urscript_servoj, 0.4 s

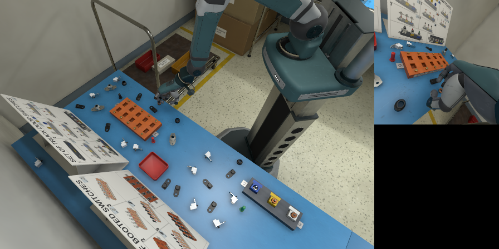R joints 3 53 120 -33 14, 560 -6 67, 7 14 -99, 97 -25 3, 13, tips 17 27 106, 17 67 108, 7 43 74. Torso joints 857. Base. Camera 579 613 870, -10 -52 -85, -99 15 2
servoj([0.0587, 0.9257, 2.0973, -0.5750, 0.2454])
rq_move(220)
set_thumb([0.017, 0.027, 0.106])
set_index([0.017, 0.067, 0.108])
set_middle([0.007, 0.043, 0.074])
set_torso([0.857])
set_base([0.000, 0.000, 0.0000])

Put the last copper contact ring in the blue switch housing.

servoj([0.1607, 1.0191, 1.9348, -0.5129, 0.2634])
rq_move(219)
set_base([0.000, 0.000, 0.0005])
